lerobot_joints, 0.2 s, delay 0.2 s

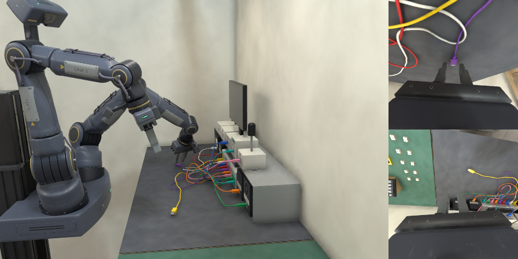R joints -104 17 -122 103 5 64 -34, 397 -308 273, 30 6 -95, -21 98 0, 20. L joints -37 65 -64 88 7 60 108, 473 303 34, -24 44 -86, -88 -48 0, 29. Torso joints 455. Base. Camera 448 -1214 521, 7 97 -22, 100 -8 -4
{"right_j1.pos": -103.6, "right_j2.pos": 16.5, "right_j3.pos": -122.4, "right_j4.pos": 102.7, "right_j5.pos": 4.9, "right_j6.pos": 64.5, "right_j7.pos": -33.7, "right_grip.pos": 18, "left_j1.pos": -37.3, "left_j2.pos": 64.7, "left_j3.pos": -63.5, "left_j4.pos": 88.5, "left_j5.pos": 7.4, "left_j6.pos": 60.0, "left_j7.pos": 108.1, "left_grip.pos": 26, "t1.pos": 455.3, "forward.pos": 0.0, "left.pos": 0.0, "turn_left.pos": 0.0}

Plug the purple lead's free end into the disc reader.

{"right_j1.pos": -103.6, "right_j2.pos": 16.6, "right_j3.pos": -122.5, "right_j4.pos": 102.7, "right_j5.pos": 4.9, "right_j6.pos": 64.4, "right_j7.pos": -33.7, "right_grip.pos": 18, "left_j1.pos": -36.4, "left_j2.pos": 66.3, "left_j3.pos": -62.4, "left_j4.pos": 89.2, "left_j5.pos": 8.1, "left_j6.pos": 57.1, "left_j7.pos": 108.2, "left_grip.pos": 26, "t1.pos": 455.3, "forward.pos": 0.2, "left.pos": 0.0, "turn_left.pos": 0.0}
